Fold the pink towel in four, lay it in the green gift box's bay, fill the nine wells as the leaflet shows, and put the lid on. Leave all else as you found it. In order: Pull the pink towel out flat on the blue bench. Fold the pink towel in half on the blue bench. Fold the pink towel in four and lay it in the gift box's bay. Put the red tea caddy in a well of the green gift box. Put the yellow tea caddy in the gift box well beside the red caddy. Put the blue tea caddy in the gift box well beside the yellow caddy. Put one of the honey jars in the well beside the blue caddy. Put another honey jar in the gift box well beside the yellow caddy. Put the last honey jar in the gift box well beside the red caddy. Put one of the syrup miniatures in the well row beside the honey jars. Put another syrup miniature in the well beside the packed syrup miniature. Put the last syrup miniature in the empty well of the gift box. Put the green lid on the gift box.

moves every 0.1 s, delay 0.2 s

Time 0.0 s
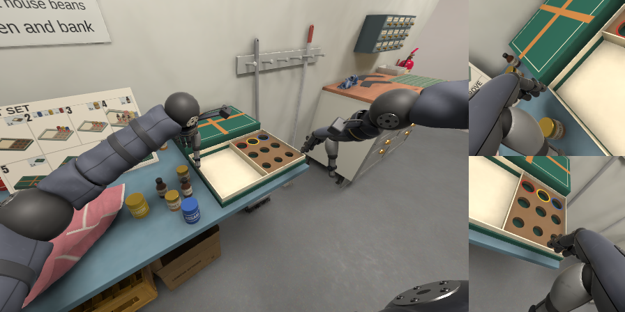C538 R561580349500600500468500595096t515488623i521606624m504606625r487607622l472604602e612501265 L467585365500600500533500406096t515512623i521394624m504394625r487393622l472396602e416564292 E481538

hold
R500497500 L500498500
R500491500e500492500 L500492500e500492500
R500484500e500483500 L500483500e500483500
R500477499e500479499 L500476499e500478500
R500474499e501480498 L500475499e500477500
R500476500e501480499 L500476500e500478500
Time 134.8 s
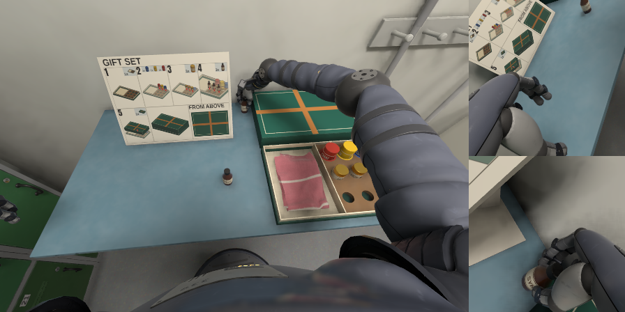C555 R512622412500600500442500582026t515525624i524566625m506566625r490540563l479539557e568552328 L382587266500600500443500418065t515493625i524413626m506413625r490460566l479461559e382551172 E490555

R513461485500498500500i498489497r500500497l500500498e527471493
R522470475500496500500r500500497l500500498e539472487
R530482467499495500500
R534493462499495500500r500501497l500501498
R536499460499495500500
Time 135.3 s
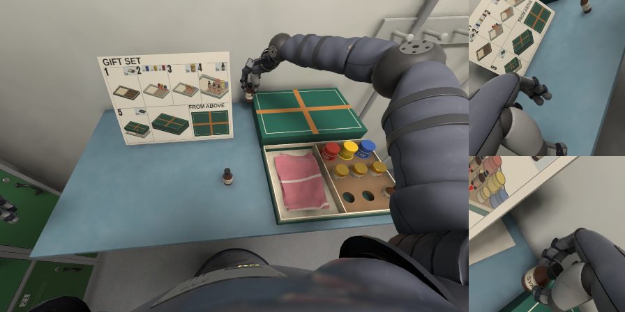C555 R521604403500600501438500579026t515525624i524566625m506565626r490540559l479539554e585538323 L382587266500600500443500418065t515493625i524413626m506413625r490460566l479461559e382551173 E490555

R536500459499494500500e547495471
R535500459500494500500r500501499l500501499e545498468
R535500459500494500500e543504466
R536500459499494500500e540505463
R536500459499494500500t501522494r499501499l500501499
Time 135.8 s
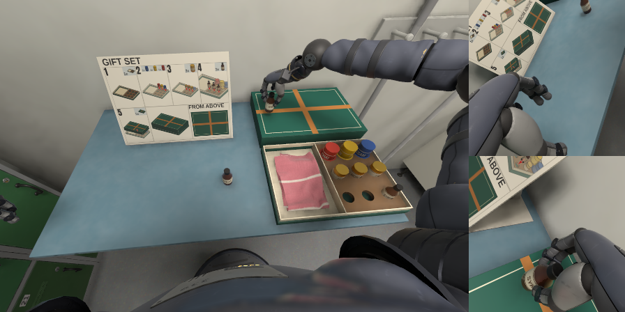C555 R540604380500600501431500572026t515525624i524566625m506565626r490541557l478541552e610537307 L382587266500600500443500418065t515493625i524413626m506413625r490460566l479461559e382551173 E490555

R536501459499494500500
R536500459499494500500
R536500459499494500500
R536501459499494500500
R536501459499494500500
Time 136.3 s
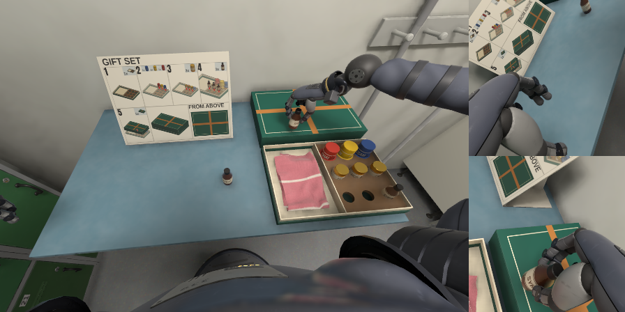C555 R559603358500600501423500564026t515525624i524566625m506565626r490542556l478542551e629544283 L382587266500600500443500418065t515493625i524413626m506413625r490460566l479461559e382551173 E490555

R536500460500494500500
R536500460500494500500
R536500459499494500500
R536500459499494499500e502525449
R537501459499494499500
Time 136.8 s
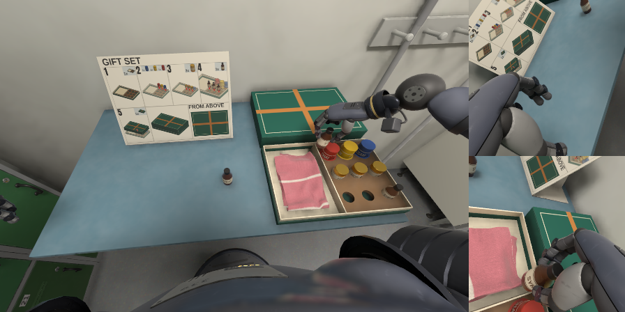C555 R577603338500600501417499556026t515525624i524566625m506565626r490542556l478542551e637555254 L382587266500600500443500418065t515493625i524413626m506413625r490460566l479461559e382551173 E490555

R536501460499494500500
R536501459499494500500
R536501460499494500500e490516459
R535505462499495499500e488515464
R527515470499496499500e489511472
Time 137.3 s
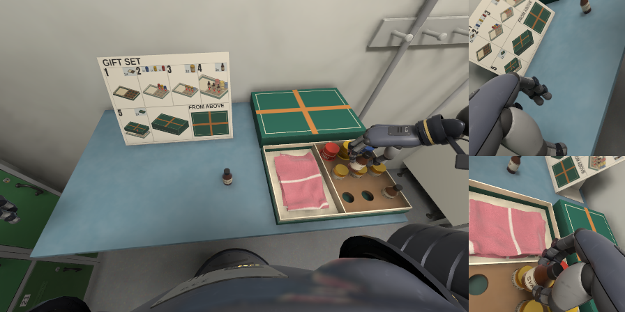C555 R596604316500600501412499547026t515525624i524566625m506565626r490542556l478542551e633567228 L382587266500600500443500418065t515493625i524413626m506413625r490460566l479461559e382551173 E490555

R518525480499497500500e492506481
R510527490e496503491
R504523497e498502496
R501513500
hold
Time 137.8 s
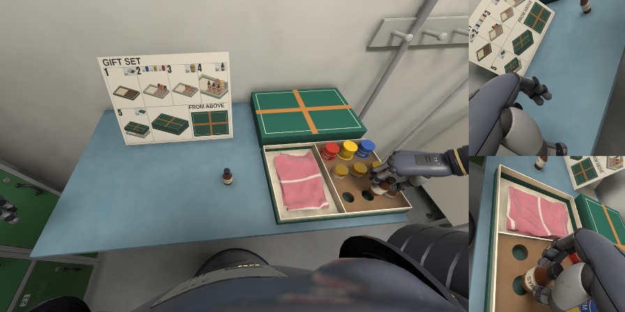C555 R606615304500600500409500542026t515525624i524566625m506565626r490542556l478542551e629571219 L382587266500600500443500418065t515493625i524413626m506413625r490460566l479461559e382551173 E490555

hold
hold
R501503500501500500500
R501507500502500500500
R501509500
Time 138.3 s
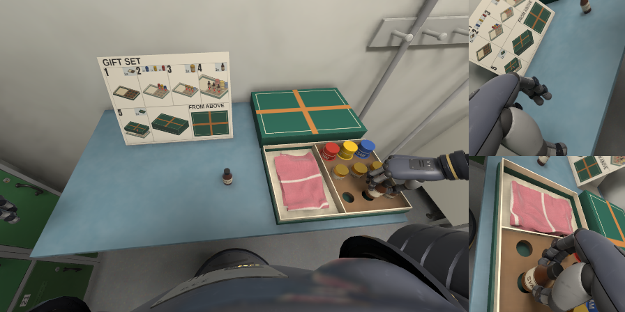C555 R607617304500600501409500542026t515525624i524566625m506565626r490542556l478542551e629571219 L382587266500600500443500418065t515493625i524413626m506413625r490460566l479461559e382551173 E490555

R500509500501500500500
R500511500
R500512500
R500512500
R500511500
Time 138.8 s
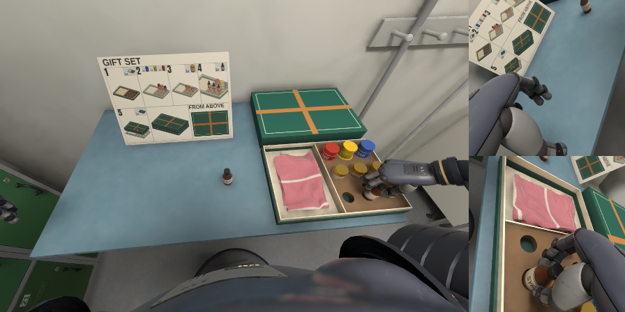C555 R607623304500600502409499542026t515525624i524566625m506565626r490542556l478542551e629572218 L382587266500600500443500418065t515493625i524413626m506413625r490460566l479461559e382551173 E490555

R500507500
hold
hold
Rt502516496i499492498m500491496r500501500
R500499500t501506499i500497499m500497499e499504500
R500497500t500499500i500501500m500501500r500499500
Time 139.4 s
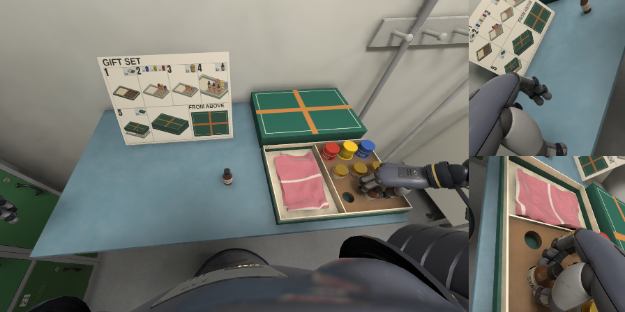C555 R607626304500600502409499542026t515525624i524566625m506565626r490542556l478542551e629572218 L382587266500600500443500418065t515493625i524413626m506413625r490460566l479461559e382551173 E490555

R500495500t500498500i500502500m500502500r500499500
R500485500t500497500i500503500m500503500
R498473500500499500500t500496500i500504500m500504500
R490466501500497500500t500489500i500511500m500513500r500500503l500498503
R480465503500494500500t500492500i500511500r500499503l500499503e505495510
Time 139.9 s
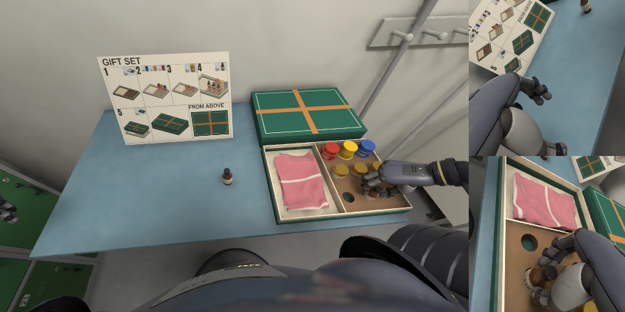C555 R606617304500600502409499541035t515520625i524571625m507570626r490542556l478542551e629571218 L382587266500600500443500418065t515493625i524413626m506413625r490460566l479461559e382551173 E490555

R465476505499489500500m500508499r500499507l501498505e508496519
R453490507499485500500l501499503e511491527
R447498508500484500500e511489534
R446500508500483500500r500500502l500500502e511486541
R446500508500483500500r500500502e510482549
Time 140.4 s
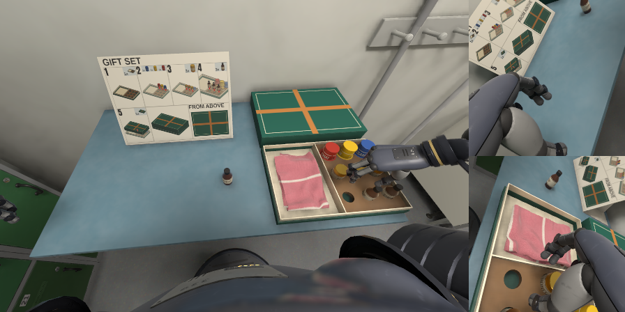C555 R583609307500600502402500518053t515513625i524580625m507580625r490541563l478540556e634567230 L382587266500600500443500418065t515493625i524413626m506413625r490460566l479461559e382551173 E490555

R446500508500483501500r500500502
R446500508500484501500l500500502
R446500508500484500500r500500501
R445500508500483500500l501500501
R445500508500483501500
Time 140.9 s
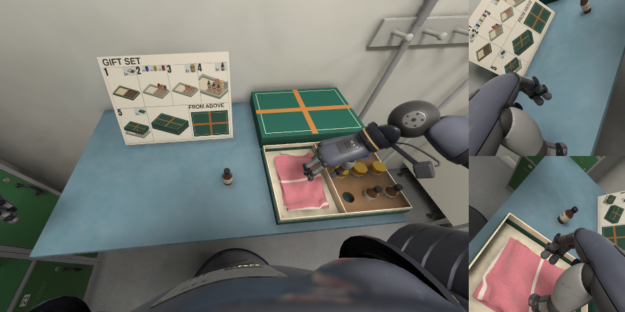C555 R554608312501600501401501485053t515513625i524580625m507580625r490540566l478540559e636553262 L382587266500600500443500418065t515493625i524413626m506413625r490460566l479461559e382551173 E490555

R445500509500483501500
R445500509500483501500
R445500509500484501500
R445500509500484501500
R445500509500483501500e446493550
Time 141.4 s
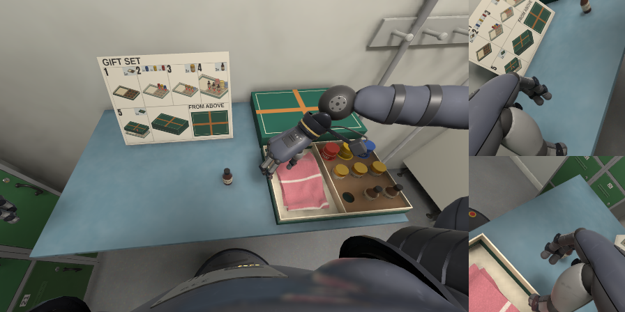C555 R524609316500600500411500455053t515513625i524580625m507580625r490540566l479540559e617539300 L382587266500600500443500418065t515493625i524413626m506413625r490460566l479461559e382551173 E490555

R446500508500483501500e444495543
R447501507501484500500e444501536
R451505506500485500500e446506529
R469513504500490501500
R487518502
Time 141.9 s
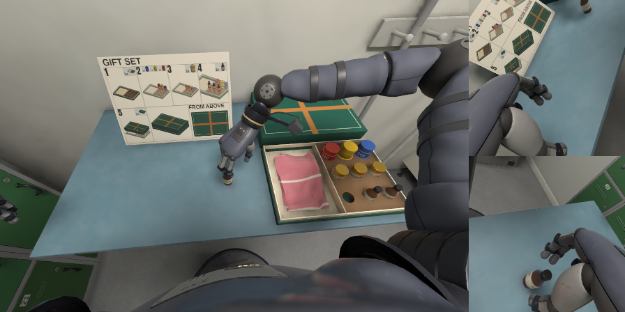C555 R496610319500600500429500430053t515513625i524580625m507580625r490540566l479540559e586538323 L382587266500600500443500418065t515493625i524413626m506413625r490460566l479461559e382551173 E490555

R498512501
hold
R501500500
hold
R500502500t500504500i500496500m500496500
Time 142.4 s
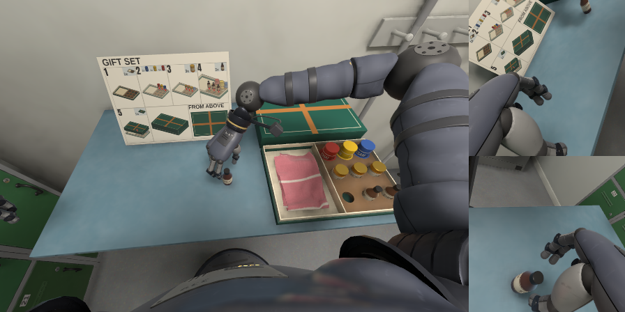C555 R494615320500600500429500429053t515513625i524580625m507580625r490540566l479540559e581542325 L382587266500600500443500418065t515493625i524413626m506413625r490460566l479461559e381551173 E490555

R501510500t500505500i500495500m500495500
R501518500t500505500i500495500m500495500
R501522500t500504500i500495500m500495500e496509502
R500521500t500504500i500495500m500495500
R499517500t500504500i500495500m500495500
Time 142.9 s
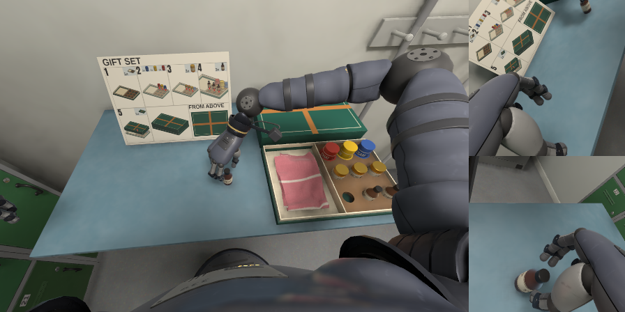C555 R494622320500600500429500429040t515519625i524574625m507574625r490540566l479540559e581545325 L382587266500600500443500418065t515493625i524413626m506413625r490460566l479461559e382551173 E490555

R500512500t500504500i500495500m500495500
R501506500t500505500i500495500m500495500
Rt500505500i500495500m500495500
R500500500t500505500i500495500m500495500
Rt500505499i499498499m500498499
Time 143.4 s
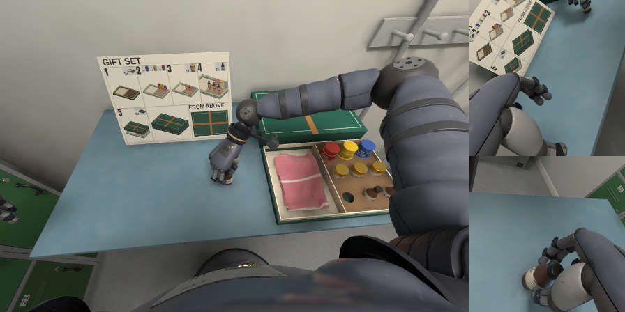C555 R494627320500600500429500429029t515523625i524567626m507567626r490540566l479540559e580548326 L382587266500600500443500418065t515493625i524413626m506413625r490460566l479461559e382551173 E490555

R500498500t501514496i499495498m499495497r500500498l500500498
R500487500t501522493i498492497m499492496r500500497
R501475500500499500500t501522493i498490497m499491496l501500497
R508466498t501521494i498488497m500490497r500500497e510479495
R517463497500498500500t501520494i499488497r500500497l501500498
R532473494500497500500l500500498
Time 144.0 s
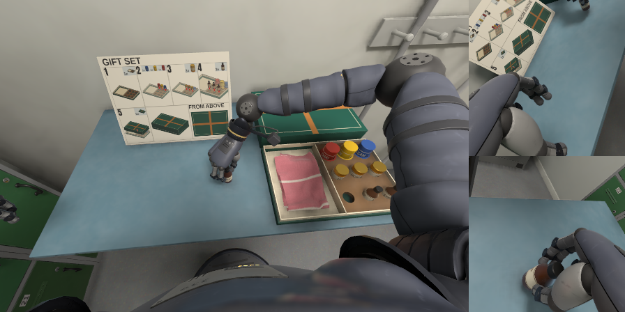C555 R495617320500600500430500429026t516526624i523567625m506567625r490540563l479540556e583543324 L382587266500600500443500418065t515493625i524413626m506413625r490460566l479461559e382551173 E490555

R545487492500495500500r500500497l500500498e538496481
R552496491499495500500e540498477
R553499490499495499500r500501497l500501498
R552500490500494499500
R552500491500494500500
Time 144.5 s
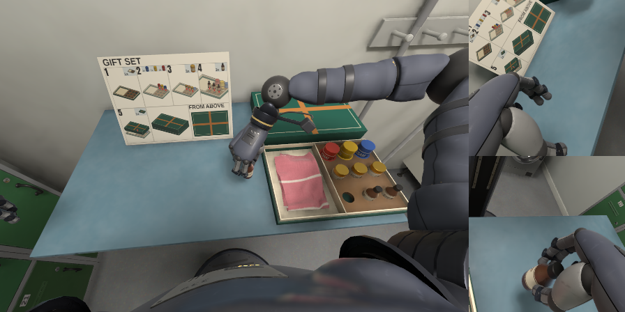C555 R519610315500600500436500423026t515526624i524567625m506567625r490540559l479540553e603540313 L382587266500600500443500418065t515493625i524413626m506413625r490460566l479461559e382551173 E490555

R553501491500494500500m500489496r500501498l500501498e536505465
R553501490500494499500e532503464
R553500490499494499500e530506462
R553500491499495499500r499501499e527509460
R553500491500495499500e524510459
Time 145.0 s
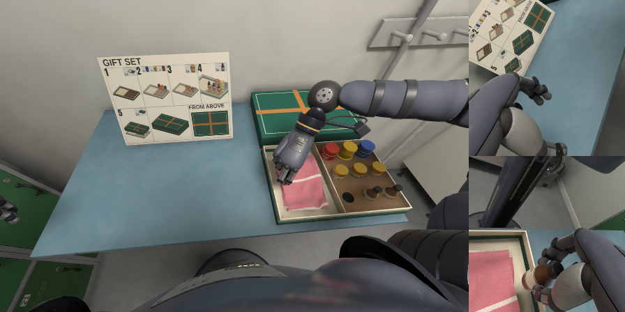C555 R545610311499600501444500417026t515526624i524566625m507567625r490542556l478542551e623543293 L382587266500600500443500418065t515493625i524413626m506413625r490460566l479461559e382551173 E490555

R553500491500494499500
R553501491500494499500
R553501491500494499500
R552503491499494499500
R547506492499495499500
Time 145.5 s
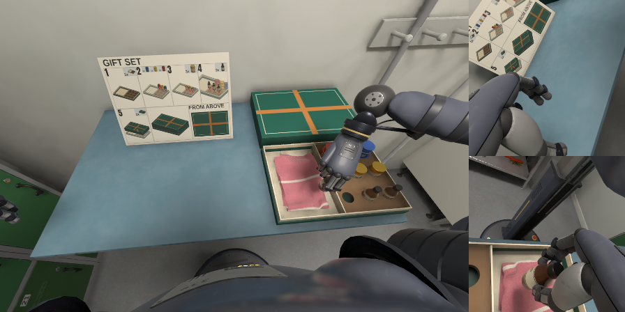C555 R574610306499600501453500412026t515526624i524566625m507567625r490542556l478542551e634550270 L382588266500600500443500418065t515493625i524413626m506413625r490460566l479461559e382551173 E490555

R530513495500497499500
R513518498
R504513500
hold
hold
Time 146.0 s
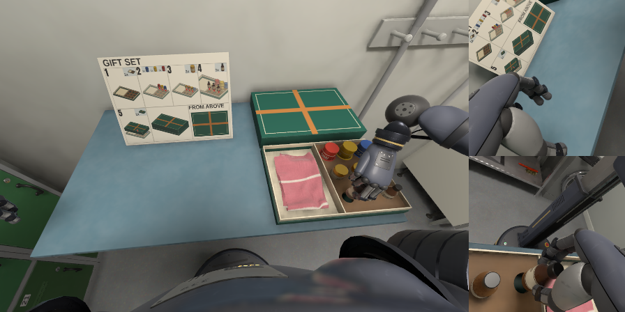C555 R590617302499600500458500409026t515526624i524566625m507567625r490542556l478542551e636552262 L382587266500600500443500418065t515493625i524413626m506413625r490460566l479461559e382551173 E490555

hold
R500503500
R500507501499500501500
R500509501
R500509500
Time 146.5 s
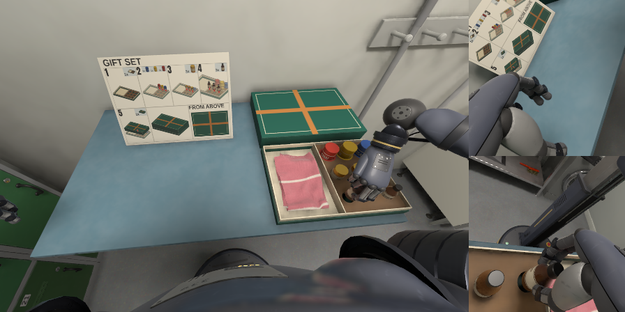C555 R590618303499600500458499409026t515526624i524566625m507567625r490542556l478542551e636552263 L382587266500600500443500418065t515493625i524413626m506413625r490460566l479461559e382551173 E490555

R500511500
R500512500
R500512500
R500511500
R500507500
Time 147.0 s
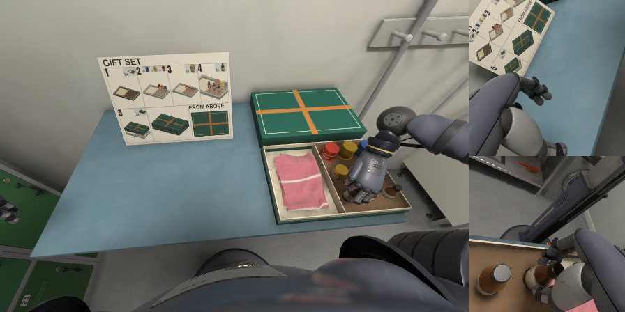C555 R590624303499600499458499409026t515526624i524566625m507567625r490542556l478542551e635552265 L382587266500600500443500418065t515493625i524413626m506413625r490460566l479461559e382551173 E490555

hold
hold
R500499500t501515496i498492498m499492497 L510500508498497498500
R500498500t500505499i499497499m500497499 L521501517495493497500
R500498501t500499500i500501500m500501500 L531502526493490495500
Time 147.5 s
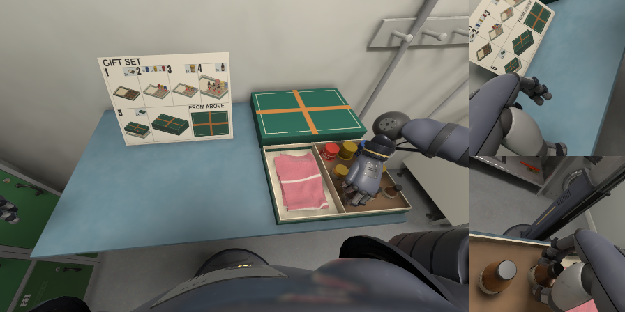C555 R590626303499600499458499409026t515526624i524566625m507567625r490542556l478542551e635552265 L384588268501600499444500417065t515493625i524413626m506413625r490460566l479461559e381551174 E490555

R500495501t500498500i501502500m501502500 L538502532492488494500e477495534
R500485500t500498500i500503500m500503500 L541502533491487494500
R500474500499502500500t500497500i500504500m500504500 L541501533491486493500
R500472502498509497500t500490500i500511500m500511500r500500503l500499504 L541501533491486493500
R501477504496518493500i500510500m500510500r500499503l500499503 L541502533491486493500
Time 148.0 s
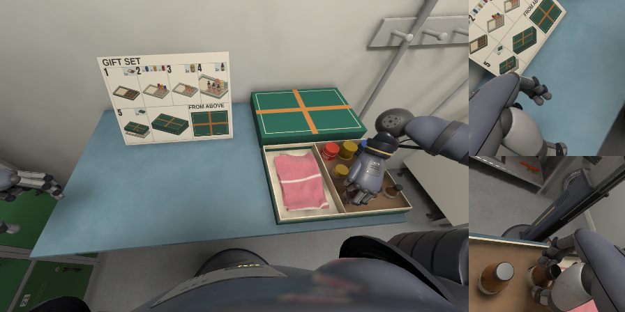C555 R590621303499600499458499409032t515523624i524569625m507569625r490542556l478542551e636552263 L402588282512598486461491408065t515493625i524413626m506413625r490460566l479461559e369547193 E490555

R501486507495523491500r500498507l501498506 L542502533491486493500
R501493508494525491500r500500504l500500503 L542502533491486493500
R501497507494526491500r500500503l500501503 L541502533491487493500
R502497507495526491500r500500502l500500502 L541502533491487493500
R502497507495526491500r500500502 L541503532491486492500e505506559
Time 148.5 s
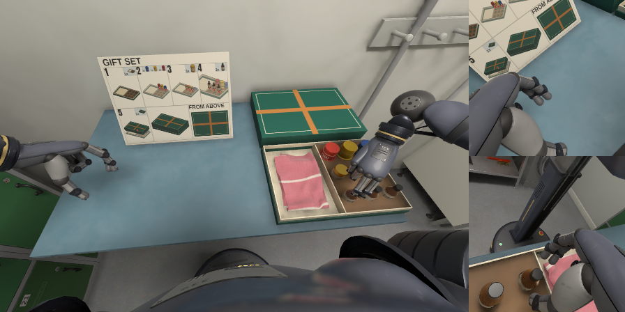C555 R591612306512599487424501435052t515513624i524580625m507580625r490541562l478541557e636551262 L428589302531591473485477404065t515493625i524413626m506413625r490460566l479461559e361550227 E490555

R502497507494526491500r500500502e499503497 L541503532492486492500e510504554
R502497507494526491500r500500502l501500501e499504497 L541502532493486492500
R502496507495526491500l501500501e500503496 L541502532494487491500
R502496507495526491500r500499501e501501496 L541502532495487491500
R502497507494526490500l500499501e500501496 L540503531495486491500
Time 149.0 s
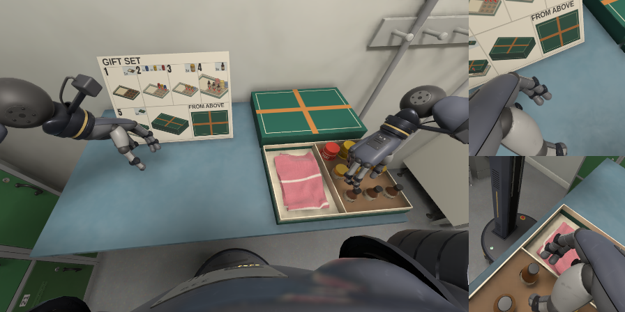C555 R593610309518594469403512479052t515513624i524580625m507580625r490541565l479540559e636552261 L452590320552580470504463407065t515493625i524413626m506413625r490460566l479461559e367553257 E490555

R503497507494526490500 L540502531495486490500
R503497507495526491500 L541503531496487489500
R503497508495526491500 L541503531497487489500
R504496509494526491500 L541503530498486489500
R505496510494526492500 L540503530498486489500
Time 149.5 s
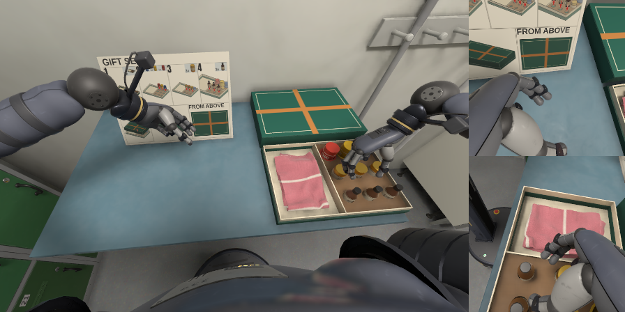C555 R594608312515587453406527521052t515513624i524580625m507580625r490540566l478539560e636552259 L473591336571567478517453413065t515493625i524413626m506413625r490460566l479461559e380558278 E490555

R506495512494526493500 L540503531498486489500
R508495515493526494500 L541503531499486489500e531512525
R509494517492526495500 L542503530500486488500e533513523
R511493520492526496500 L541503530499486488500e534513521
R513492523492526497500 L541503530499486488500
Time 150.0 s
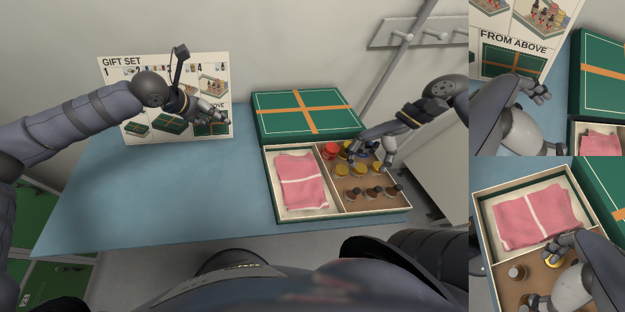C555 R597605320496578437435546561052t515513624i524580625m507580625r490540566l478539560e636552260 L499592355588548498529445422065t515493625i524413626m506413625r490460566l479461559e396565293 E490555

R515491528492526499500 L541503530499486489500
R517491531491527501500 L541503530499486489500
R518491534492527503500 L541503530499487489500
R518491537493526504500 L538504528499487489500e544513510
R516491538493526505500 L527507521500490492500
